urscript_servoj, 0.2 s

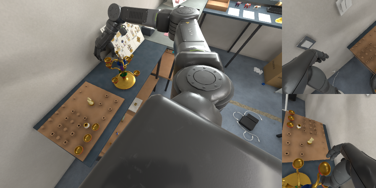R joints 82 66 -87 75 121 -64 -63, 501 -386 257, 1 1 -100, 46 89 1, 52, tips 15 13 124, 24 80 125, 7 80 125, -10 40 66, -21 39 59. L joints 102 44 -57 93 83 -116 46, 445 241 541, -26 0 -97, -97 0 26, 96, tips 15 12 123, 21 -106 124, 4 -106 125, -13 -107 122, -28 -104 102. Torso joints 379. Base. Head -55 57. Camera 33 -59 698, 31 -45 -84, -82 -58 0
servoj([1.4264, 1.1451, -1.5108, 1.3005, 2.1093, -1.1250, -1.1031]) # right
rq_move(116) # right
set_thumb([0.015, 0.013, 0.124]) # right
set_index([0.024, 0.080, 0.125]) # right
set_middle([0.007, 0.080, 0.125]) # right
set_ring([-0.010, 0.040, 0.066]) # right
set_little([-0.021, 0.039, 0.059]) # right
servoj([1.7729, 0.7693, -0.9964, 1.6288, 1.4543, -2.0198, 0.7957]) # left
rq_move(0) # left
set_thumb([0.015, 0.012, 0.123]) # left
set_index([0.021, -0.106, 0.124]) # left
set_middle([0.004, -0.106, 0.125]) # left
set_ring([-0.013, -0.107, 0.122]) # left
set_little([-0.028, -0.104, 0.102]) # left
set_torso([0.379])
set_base([0.000, 0.000, 0.0000])
set_head([-0.9579, 0.9944])

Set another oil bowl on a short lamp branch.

servoj([1.4379, 1.1547, -1.5205, 1.3624, 2.1054, -1.1140, -1.0657]) # right
rq_move(112) # right
set_index([0.024, 0.081, 0.125]) # right
set_middle([0.006, 0.081, 0.125]) # right
servoj([1.7692, 0.7713, -0.9969, 1.6324, 1.4535, -2.0169, 0.7966]) # left
set_torso([0.381])
set_base([0.000, 0.000, 0.0002])
